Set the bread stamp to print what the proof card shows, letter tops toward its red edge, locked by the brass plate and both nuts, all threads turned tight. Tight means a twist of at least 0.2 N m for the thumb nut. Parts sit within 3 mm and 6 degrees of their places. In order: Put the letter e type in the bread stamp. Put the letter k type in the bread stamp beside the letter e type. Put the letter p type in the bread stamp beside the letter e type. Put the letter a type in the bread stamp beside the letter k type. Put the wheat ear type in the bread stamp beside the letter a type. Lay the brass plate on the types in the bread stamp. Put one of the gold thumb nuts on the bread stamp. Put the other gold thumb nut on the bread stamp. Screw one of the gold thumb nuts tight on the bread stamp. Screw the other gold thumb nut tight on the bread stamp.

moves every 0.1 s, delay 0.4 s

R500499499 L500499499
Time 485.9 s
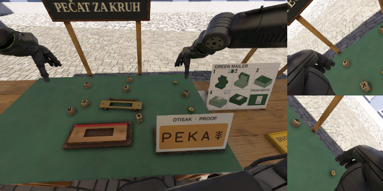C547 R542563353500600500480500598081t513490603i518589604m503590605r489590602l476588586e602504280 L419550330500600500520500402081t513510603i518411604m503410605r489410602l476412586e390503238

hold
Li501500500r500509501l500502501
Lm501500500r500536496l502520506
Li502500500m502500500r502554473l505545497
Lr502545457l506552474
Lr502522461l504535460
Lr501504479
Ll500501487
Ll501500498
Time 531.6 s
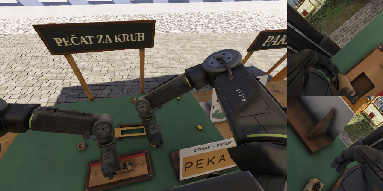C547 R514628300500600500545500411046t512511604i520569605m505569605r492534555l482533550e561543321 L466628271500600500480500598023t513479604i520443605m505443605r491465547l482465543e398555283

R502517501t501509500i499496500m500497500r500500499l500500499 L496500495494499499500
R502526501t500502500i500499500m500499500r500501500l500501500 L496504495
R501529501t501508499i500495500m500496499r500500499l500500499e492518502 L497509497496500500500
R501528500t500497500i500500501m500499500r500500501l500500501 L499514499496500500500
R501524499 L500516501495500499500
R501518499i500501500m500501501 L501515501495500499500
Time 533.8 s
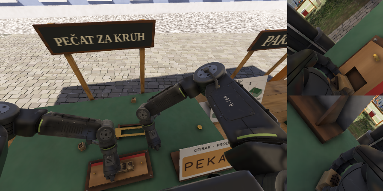C547 R515644301500600500544500410024t513521604i520557605m506557605r492534554l482533549e558553321 L466638270500600499480501598025t513480604i520443605m505443605r491464547l482465543e400560283

Li500495500m500495500r500501505l500502504
Rt501517495r500500498l500500498 Lr500501504l500501503
Ll501502505
Rr500500498l500500498 L500496499r500500502
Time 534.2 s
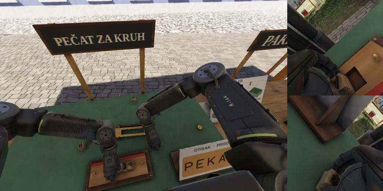C547 R515644301500600500544500410023t513521604i520556605m505556605r492534552l483533547e558553322 L466638270500600500480500598031t513483604i520439605m505440605r491465547l482465543e400560283

L500491499l501501503
L499484499500499500500r500500502
Rr499501499l500501499 L498478501500496500500r500500502
R500497499 L494478505500490500500
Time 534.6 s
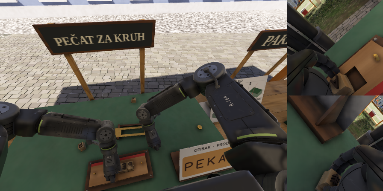C547 R515644301500600500544500410023t513521604i520556605m506556605r492534550l483533545e558553322 L466638270500600500480500598040t513487604i520434605m505435605r491467552l482467547e400560283

R500491499 L490482510500482500500
R498484498e501488501 L484488514499474500500
R495477496r500501499l500501500e500483500 L480491518499468500500
R488473492500502500500e496483500 L476494522500462500500
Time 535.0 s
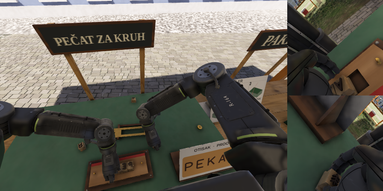C547 R515644301500600500544500410023t513521604i520556605m506556605r492534548l482533543e558553321 L465634270500600500478500598041t513487604i520434605m505435605r492467554l482468549e398558282

R479471487500503500500e490484500 L473495525500457501500e469494457
R469471481500505500500e482487501 L471496527500454501500e470494456
R459470476500506500500e472487500 L469495529500453500500r500500501
R450471471500508500500e466492500 L468496530501452500500
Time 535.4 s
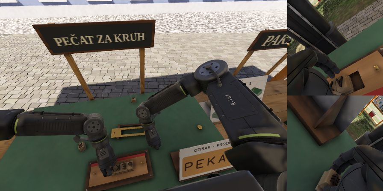C547 R514640300500600500544500410023t513521604i520556605m506556605r491535548l482534543e558550321 L461629274500600499455501589041t513487604i520434605m505435605r492467555l482468550e390555274

R443472467500509500500e458493498 L467496531501452500500
R437475463499510500500e452497496 L467495531501452501500
R433480461499510501500e445499492 L466495532500453501500
R434488461499509501500 L466493532500455501500
